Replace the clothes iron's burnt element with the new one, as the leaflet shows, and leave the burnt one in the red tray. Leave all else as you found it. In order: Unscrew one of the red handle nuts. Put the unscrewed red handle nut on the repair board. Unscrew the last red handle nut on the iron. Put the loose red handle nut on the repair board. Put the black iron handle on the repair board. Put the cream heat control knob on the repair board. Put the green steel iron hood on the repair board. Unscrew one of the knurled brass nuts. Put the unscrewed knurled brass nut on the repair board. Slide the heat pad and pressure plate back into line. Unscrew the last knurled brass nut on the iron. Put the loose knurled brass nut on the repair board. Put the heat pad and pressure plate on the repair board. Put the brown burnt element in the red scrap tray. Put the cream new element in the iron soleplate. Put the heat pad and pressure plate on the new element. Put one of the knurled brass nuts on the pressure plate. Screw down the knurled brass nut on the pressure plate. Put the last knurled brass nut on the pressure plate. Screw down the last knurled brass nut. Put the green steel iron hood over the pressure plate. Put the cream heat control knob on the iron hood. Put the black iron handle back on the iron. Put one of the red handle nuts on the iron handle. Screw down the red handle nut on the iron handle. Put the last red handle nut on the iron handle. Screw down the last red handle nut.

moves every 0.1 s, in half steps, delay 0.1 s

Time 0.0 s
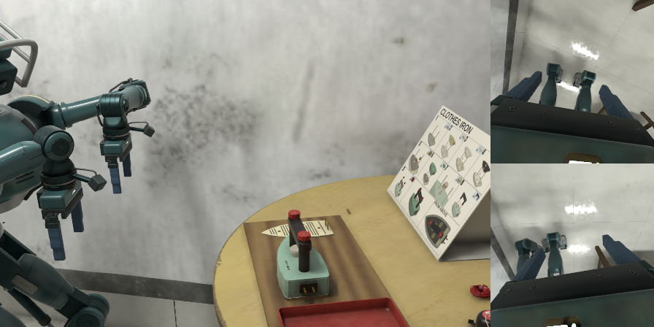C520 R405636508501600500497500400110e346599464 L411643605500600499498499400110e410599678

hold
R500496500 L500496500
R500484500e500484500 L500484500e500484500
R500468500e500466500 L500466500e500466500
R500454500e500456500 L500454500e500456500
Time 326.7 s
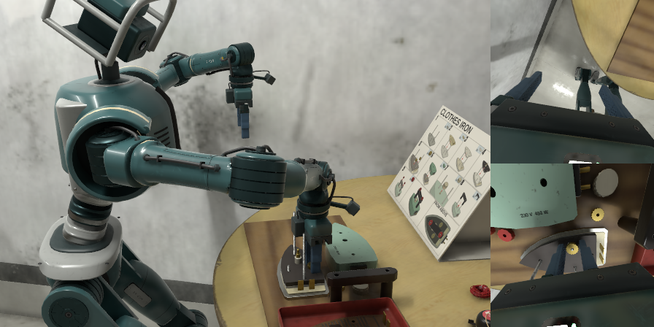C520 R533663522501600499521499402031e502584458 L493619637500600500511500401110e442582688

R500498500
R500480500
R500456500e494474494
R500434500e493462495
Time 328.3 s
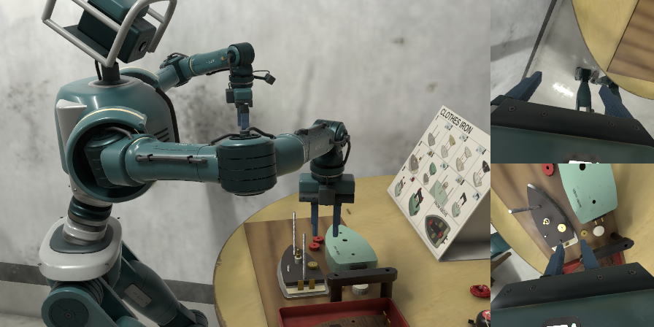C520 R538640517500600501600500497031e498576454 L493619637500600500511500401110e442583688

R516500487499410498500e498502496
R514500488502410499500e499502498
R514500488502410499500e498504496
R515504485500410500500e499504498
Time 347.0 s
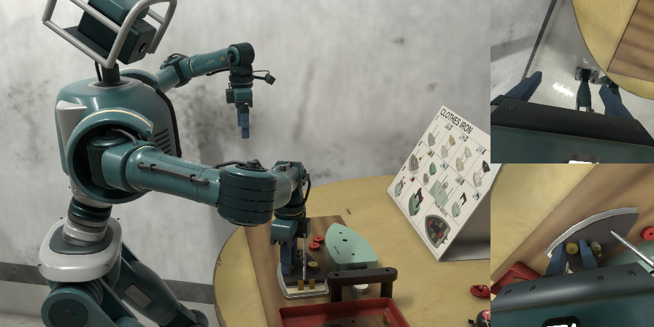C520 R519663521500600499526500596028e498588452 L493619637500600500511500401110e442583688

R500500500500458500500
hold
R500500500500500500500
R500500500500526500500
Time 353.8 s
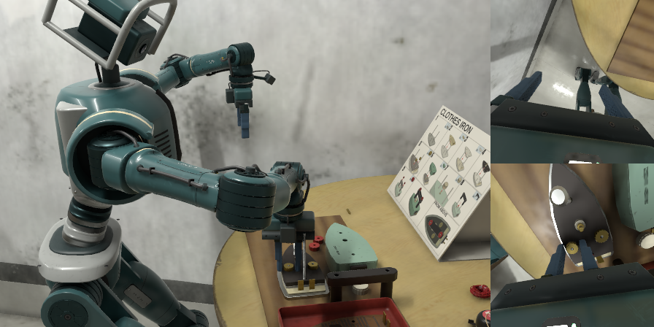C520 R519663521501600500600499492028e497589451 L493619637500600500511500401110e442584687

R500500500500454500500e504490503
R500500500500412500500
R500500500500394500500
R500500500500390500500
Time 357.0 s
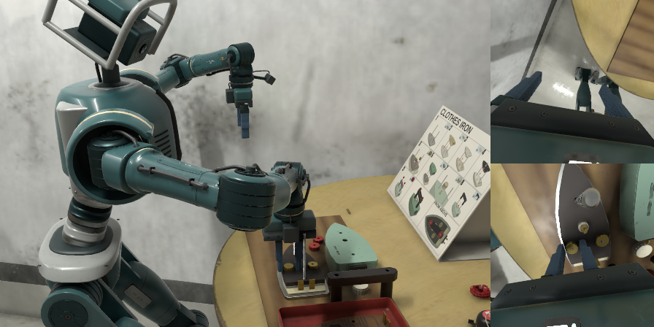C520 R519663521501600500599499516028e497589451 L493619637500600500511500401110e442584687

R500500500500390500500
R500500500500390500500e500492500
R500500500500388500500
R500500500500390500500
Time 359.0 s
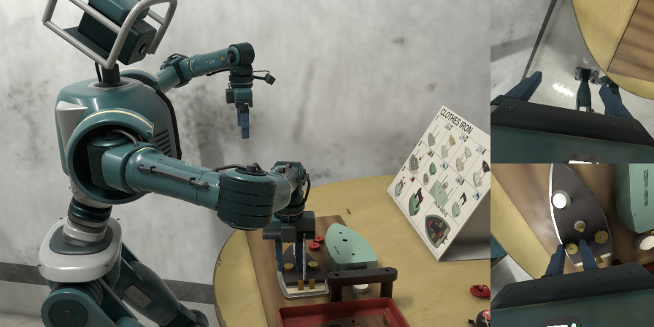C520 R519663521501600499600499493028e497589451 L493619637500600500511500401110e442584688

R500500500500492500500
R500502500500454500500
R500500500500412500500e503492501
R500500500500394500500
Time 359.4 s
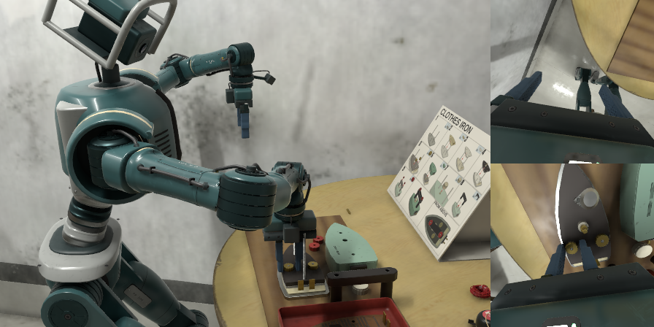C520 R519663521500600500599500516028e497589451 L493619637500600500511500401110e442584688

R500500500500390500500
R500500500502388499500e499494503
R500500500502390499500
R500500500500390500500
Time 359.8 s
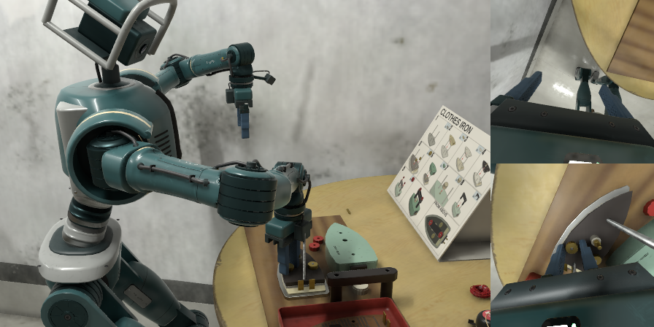C520 R519663521501600500554500584028e498588452 L493619637500600500511500401110e442584687

R500500500500396500472e502494504
R500500500500436500500
hold
R500500500500498500500
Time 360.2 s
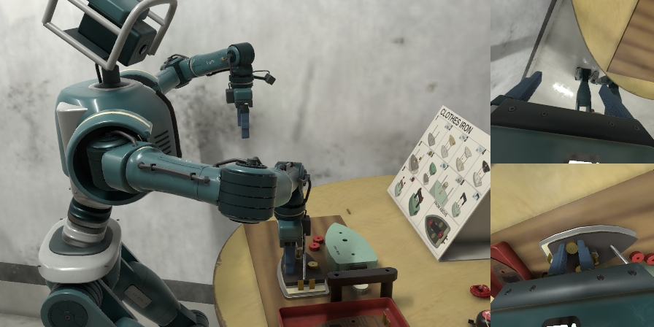C520 R519663521500600499498501600021e498587452 L493619637500600500511500401110e442584687

hold
hold
R500500500502508499500
R500500500500546500500
R500500500500588500500
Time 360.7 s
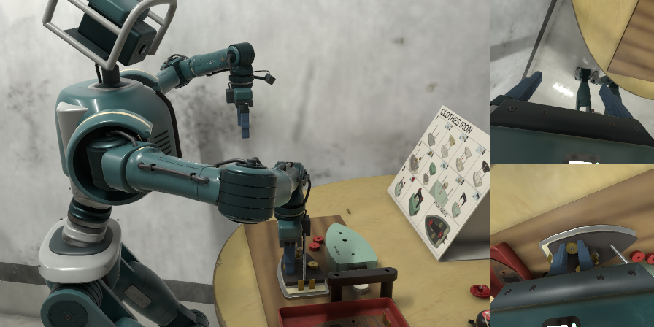C520 R519663521501600500505500600020e498587452 L493619637500600500511500401110e442584687

R500500500500606500500e499500498
R500500500500610500500
R500500500500610500500
R500500500500610500500
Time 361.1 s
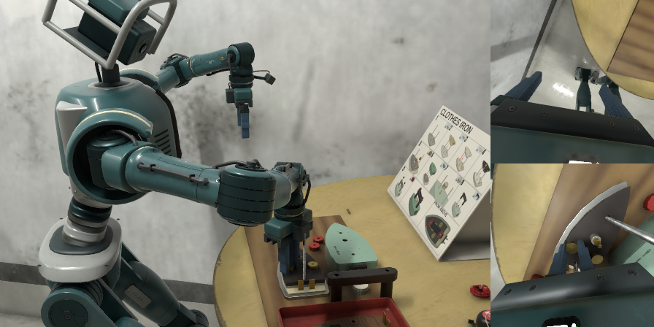C520 R519663521501600500575499567020e498587452 L493619637500600500511500401110e442584687

R500500500500610500500e500502500
R501500502500602500510
R501500502500564500508
R500500500498524501500
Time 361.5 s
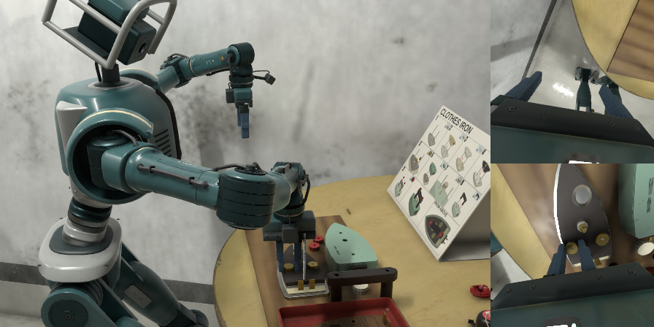C520 R519663521501600500600499496028e497589451 L493619637500600500511500401110e442584687

hold
R500500500500492500500
R500500500500452500500
R500500500500412500500
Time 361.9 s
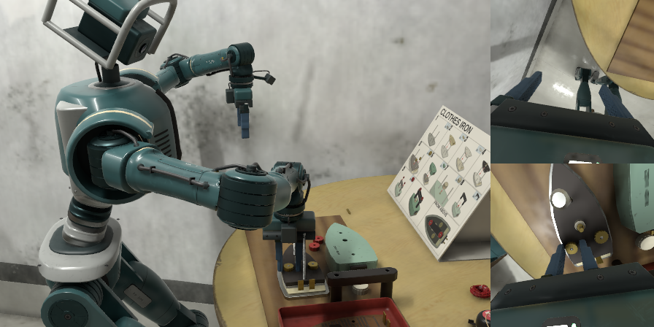C520 R519663521501600499600499499028e497589451 L493619637500600500511500401110e442584688

R500500500500394500500e502492499
R500500500500390500500
R500500500500388500500
R500500500500390500500e500490500
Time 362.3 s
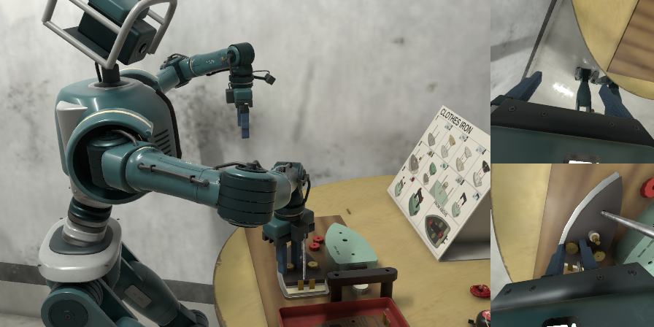C520 R519663521501600499571500571028e498588452 L493619637500600500511500401110e442584687

R500500500500390500500
R500500500500396500472
R500500500500436500500
R500500500500478500500
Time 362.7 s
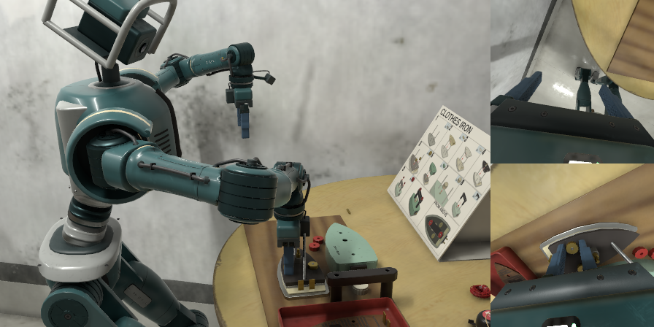C520 R519663521501600499501501600022e498587452 L493619637500600500511500401110e442583688

hold
R500500500500508500500
R500500500500548500500
R500500500500588500500e498498496
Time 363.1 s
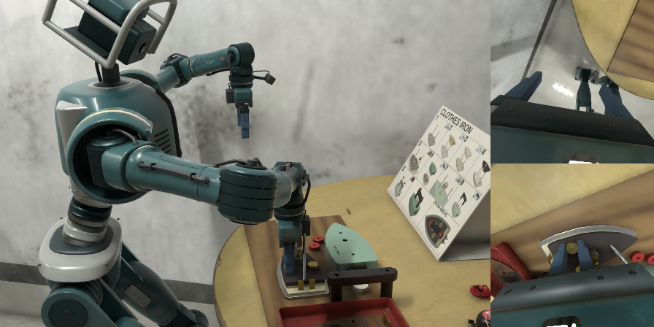C520 R519663521501600499504501600020e498587452 L493619637500600500511500401110e442583688

R500500500500606500500
R500500500500610500500
R500500500500610500500
R500500500500610500500e501502497
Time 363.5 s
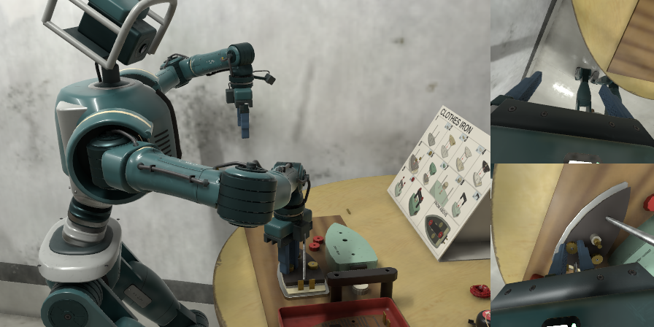C520 R519663521501600500574500567020e498588452 L493619637500600500511500401110e442584687

R500500500500612500500
R501500502500604500500
R501500502500564500500
R501500502500522500500
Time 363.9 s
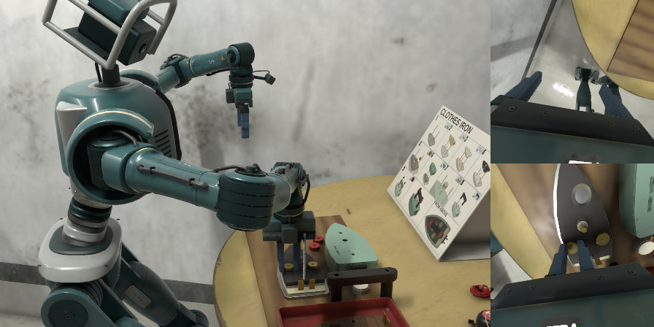C520 R519663521501600500600499496020e497589451 L493619637500600500511500401110e442584687

hold
hold
R501500502500500500510
R501500502500500500508
hold
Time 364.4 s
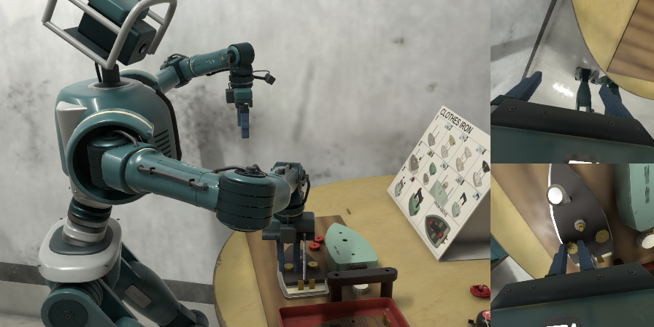C520 R519663521501600500600499492021e497589451 L493619637500600500511500401110e442584687

hold
R500500500500474500500
R500500500500430500500e503490501
R500500500500400500500
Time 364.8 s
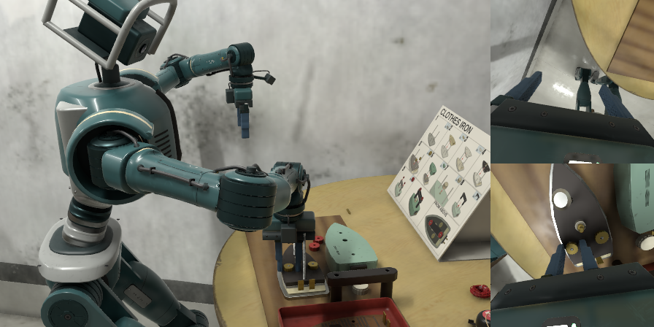C520 R519663521501600500600499499028e497589451 L493619637500600500511500401110e442584687

R499500498500390500500
R500500500500390500500
R500500500500390500500e500490500
R500500500500390500500
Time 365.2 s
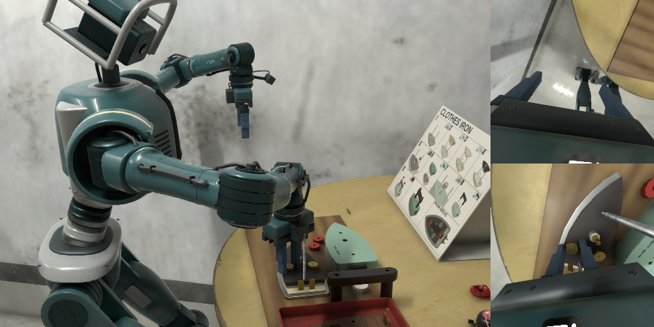C520 R519663521501600500571500571028e497588452 L493619637500600500511500401110e442584687

R500500500500388500500
R500500500500414500472
R500500500500460500500
R500500500500490500500
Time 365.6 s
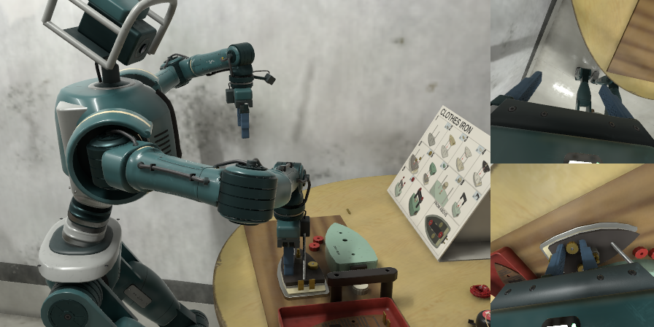C520 R519663521501600500502500600025e498587452 L493619637500600500511500401110e442584687

hold
R500500500500526500500e501492502
R500500500500570500500
R500500500500600500500
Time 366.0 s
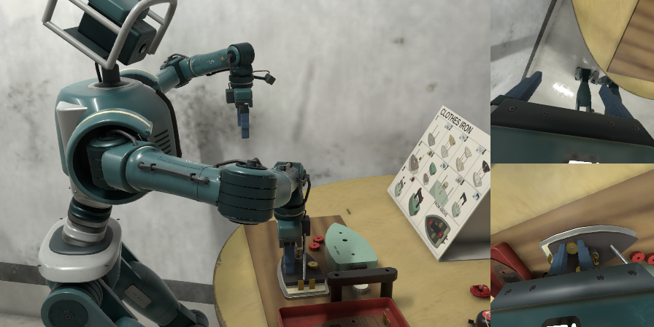C520 R519663521501600500505500600020e498586452 L493619637500600500511500401110e442584687

R500500500500610500500
R500500500500610500500
R500500500500610500500e500504500
R500500500500610500500
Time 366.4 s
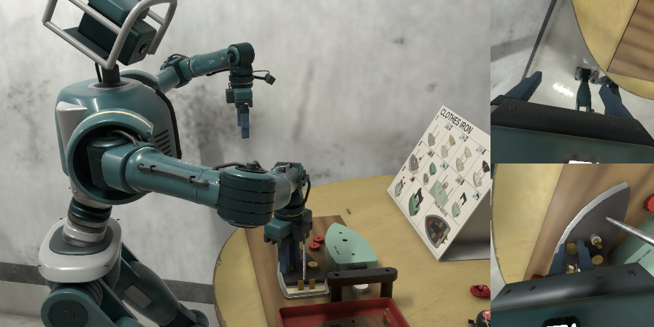C520 R519663521501600500575500567020e497588451 L493619637500600500511500401110e442584687

R500500500500610500500
R501500502500586500510e502498499
R501500502500542500508
hold
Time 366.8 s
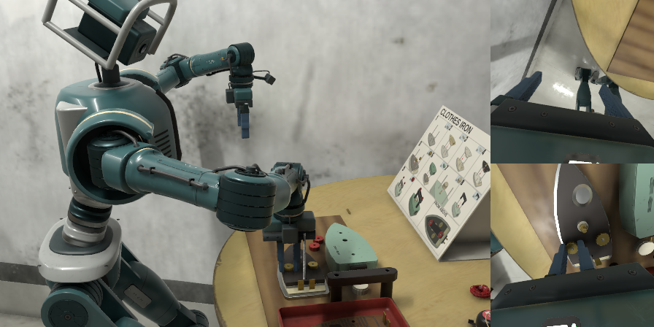C520 R519663521501600500600499497021e497589451 L493619637500600500511500401110e442584687

hold
R499500498500474500500
R500500500500430500500
R500500500500400500500
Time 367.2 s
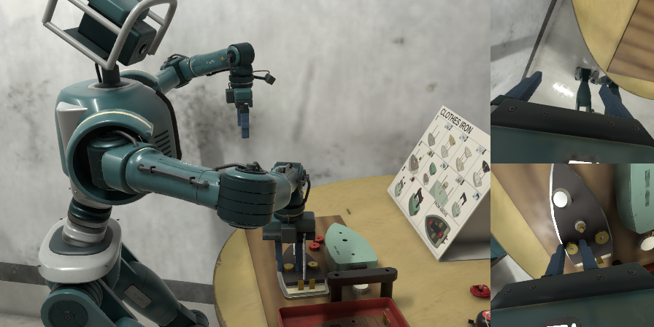C520 R519663521501600500600499499028e497588451 L493619637500600500511500401110e442584687

R500500500500390500500
R500500500500390500500e501490502
R500500500500390500500
R500500500500390500500
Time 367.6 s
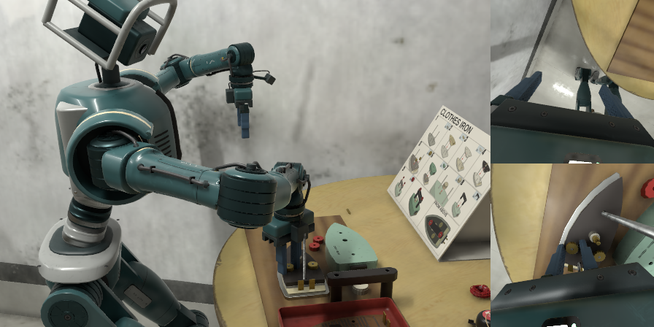C520 R519663521501600500571500571028e498588452 L493619637500600500511500401110e442584687

R500500500500390500500e501494502
R500500500502414499472
R500500500502458499500
hold
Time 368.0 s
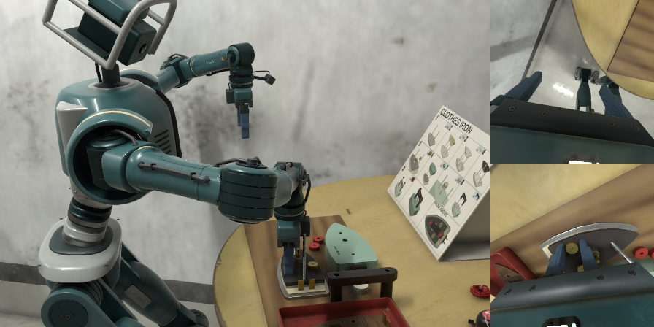C520 R519663521501600500502500600026e498587452 L493619637500600500511500401110e442584687

hold
R500500500500526500500
R500500500500570500500
R500500500500600500500e499500498
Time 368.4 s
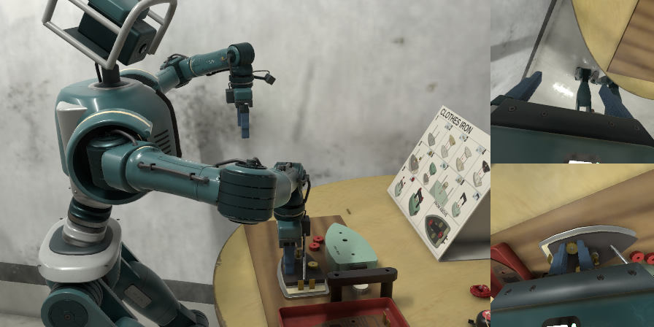C520 R519663521501600500505500600020e498587452 L493619637500600500511500401110e442584687

R500500500498608501500
R500500500498610501500
R500500500500612500500
R500500500500610500500e502502499
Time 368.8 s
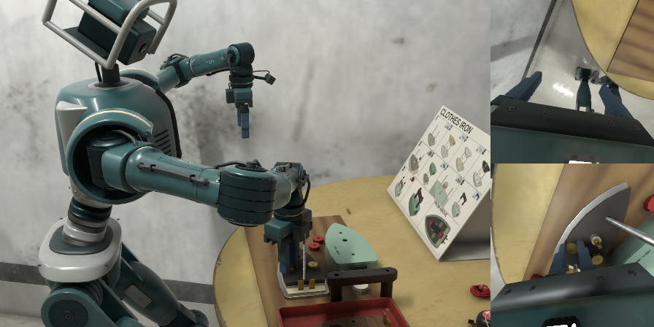C520 R519663521501600500574499567020e498588452 L493619637500600500511500401110e442584687

R500500500500610500500
R500500500500586500510
R500500500500542500508
R500500500
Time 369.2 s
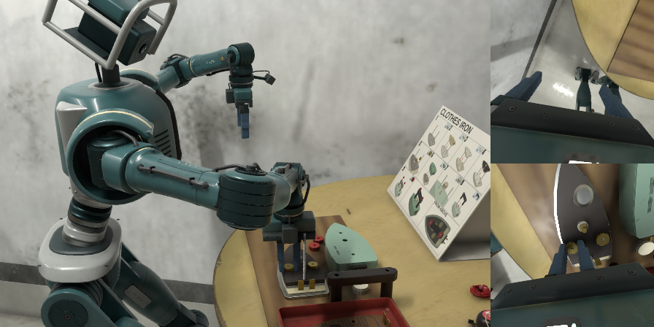C520 R519663521501600500600499497023e497589451 L493619637500600500511500401110e442584687

hold
R500500500500474500500
R500500500500430500500
R500500500500400500500e504492503
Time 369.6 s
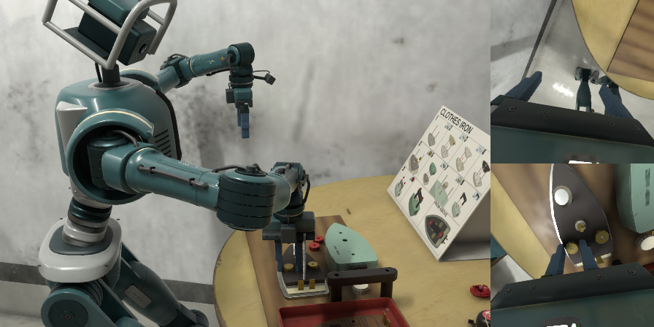C520 R519663521501600500600499499028e497589451 L493619637500600500511500401110e442584687

R500500500500392500500
R500500500500390500500
R500500500500388500500e501490502
R500500500500390500500
